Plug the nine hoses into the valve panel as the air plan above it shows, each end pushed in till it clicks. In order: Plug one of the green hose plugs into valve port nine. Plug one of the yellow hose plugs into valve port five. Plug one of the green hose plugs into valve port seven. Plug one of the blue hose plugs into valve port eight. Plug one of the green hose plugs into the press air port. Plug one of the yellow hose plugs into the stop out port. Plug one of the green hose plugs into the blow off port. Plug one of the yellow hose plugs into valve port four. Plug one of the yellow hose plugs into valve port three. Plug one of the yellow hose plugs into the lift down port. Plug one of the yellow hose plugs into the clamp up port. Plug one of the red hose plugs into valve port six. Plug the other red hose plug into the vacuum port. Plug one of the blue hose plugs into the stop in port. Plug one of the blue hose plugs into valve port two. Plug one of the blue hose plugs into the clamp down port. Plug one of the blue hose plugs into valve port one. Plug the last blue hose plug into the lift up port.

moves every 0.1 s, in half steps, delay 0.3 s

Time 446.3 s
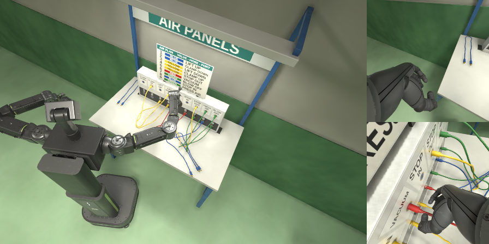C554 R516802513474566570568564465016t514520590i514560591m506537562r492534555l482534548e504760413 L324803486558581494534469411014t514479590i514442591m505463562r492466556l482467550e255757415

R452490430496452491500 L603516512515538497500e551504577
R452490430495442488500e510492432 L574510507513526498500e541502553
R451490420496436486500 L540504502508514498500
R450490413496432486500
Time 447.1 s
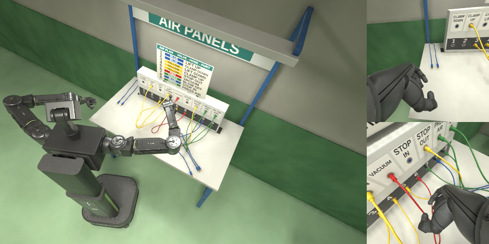C554 R501798484454571553583556497014t514521591i514558591m506537563r492534556l483533550e510758386 L361810492553583484493486401014t514479590i514442591m505463562r492466556l482467550e269756441

R442488428504434489500
R442486440504438489500
R451488456505450491500
R463490472503464495500
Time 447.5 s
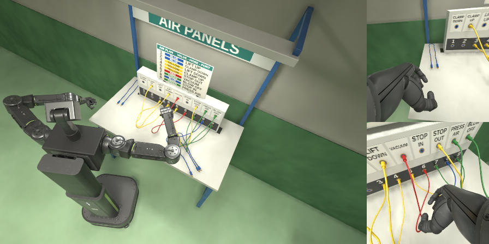C554 R492797468443575533582548530014t514521591i514558591m506537563r492534556l483533550e510757371 L361810492553583485493486401014t514479590i514442591m505463562r492466556l482467550e269756441

R478494486
hold
hold
hold
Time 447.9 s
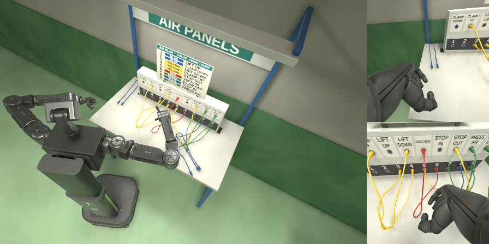C554 R483795460440578517572542555014t514521591i514558591m506537563r492534556l483533550e508756364 L361810492553583485493486401014t514479590i514442591m505463562r492466556l482467550e269756442

hold
B499496495
B498488486
B498478476
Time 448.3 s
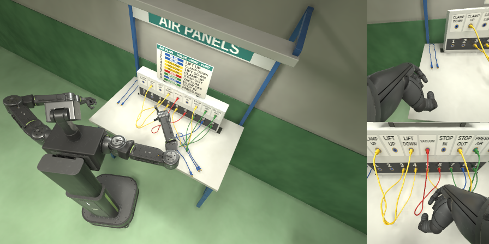C554 R482795459440578515570542558014t514521591i514558591m506537563r492534556l483533550e508756364 L361810492553583485493486401014t514479590i514442591m505463562r492466556l482467550e269756442

R507502495502498501500 B497470467
B495462459
B493455451
B492448443
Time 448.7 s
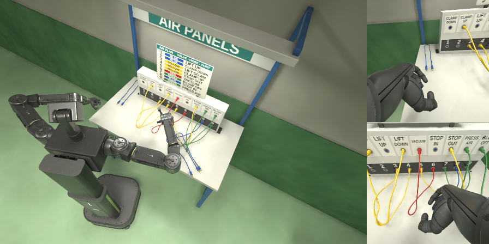C554 R492795453441579518573542554014t514521591i514558591m506537563r492534556l483533550e512756358 L372810492553583482488486402014t514479590i514442591m505463562r492466556l482467550e276756444

B491444437
B491440433
B490437430
B489434428
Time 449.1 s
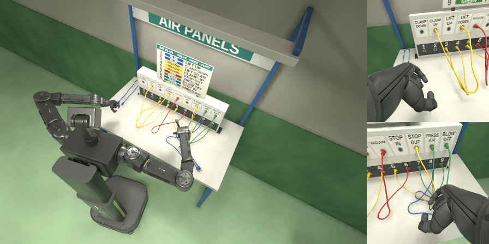C554 R523795429444578527580542543014t514521591i514558591m506537563r492534556l483533550e527756334 L410810486549583474473486405014t514479590i514442591m505463562r492466556l482467550e306756453

R500498496 B489434427
B489435428
B490438430
B490441434
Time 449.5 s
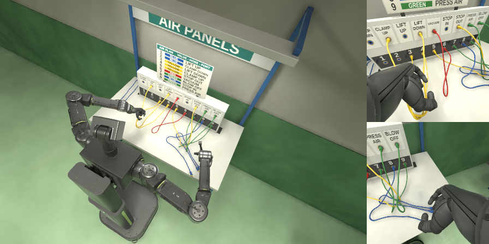C554 R554795396450578536586542528014t514521591i514558591m506537563r492534556l483533550e542756297 L454810472544583466457486411014t514479590i514442591m505463562r492466556l482467550e350756459

B491445439
B493450445
B494457453
B495465461
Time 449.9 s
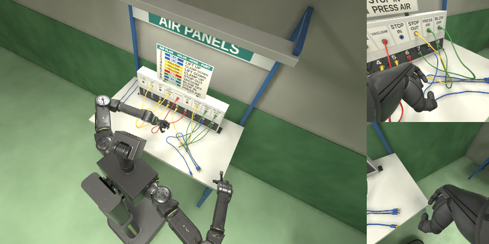C554 R584795345459578547590542508014t514521591i514558591m506537563r492534556l483533550e550756257 L504810442534583457437486423014t514479590i514442591m505463562r492466556l482467550e395756455

B496473470
B498482479
B499490489
hold
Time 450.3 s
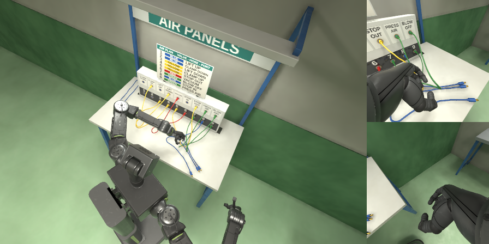C554 R596795313466578552590542496014t514521591i514558591m506537563r492534556l483533550e550756229 L529810420528583453428486432014t514479590i514442591m505463562r492466556l482467550e425756446

hold
hold
hold
hold
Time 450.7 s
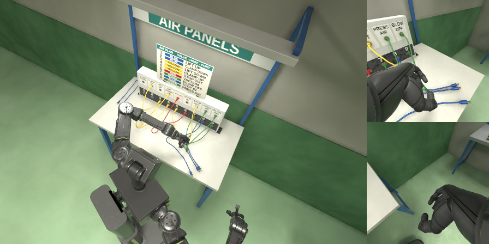C554 R598795307467578553590542494014t514521591i514558591m506537563r492534556l483533550e549756221 L534810416527583452426486434014t514479590i514442591m505463562r492466556l482467550e433756443

hold
hold
hold
L503502486500502500500
